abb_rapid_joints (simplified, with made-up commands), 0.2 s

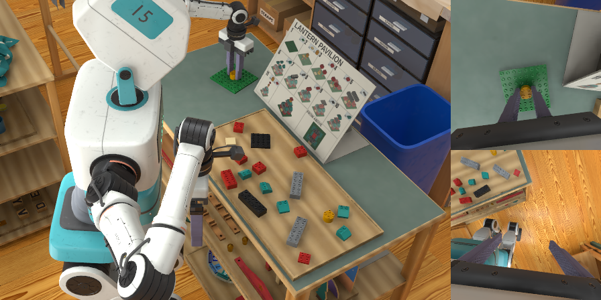R joints 130 68 -81 132 -46 111 -106, 239 -260 1062, 0 0 -100, 0 -100 0, 128. L joints 96 85 -114 69 97 -74 28, 368 650 770, 0 0 -100, 70 -71 0, 30. Torso joints 287. Base. Camera 251 -1136 2146, 4 71 -70, 100 -2 3
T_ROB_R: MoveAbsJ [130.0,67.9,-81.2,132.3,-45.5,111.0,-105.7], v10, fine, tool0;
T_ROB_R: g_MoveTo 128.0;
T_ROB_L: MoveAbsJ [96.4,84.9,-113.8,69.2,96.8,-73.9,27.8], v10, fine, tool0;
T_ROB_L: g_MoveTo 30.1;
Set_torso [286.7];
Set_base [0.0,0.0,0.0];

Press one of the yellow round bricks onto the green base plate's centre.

T_ROB_R: MoveAbsJ [130.0,67.8,-81.2,132.1,-45.5,111.1,-105.6], v10, fine, tool0;
T_ROB_L: MoveAbsJ [96.3,84.8,-113.8,69.2,96.8,-73.8,27.9], v10, fine, tool0;
T_ROB_L: g_MoveTo 0.0;
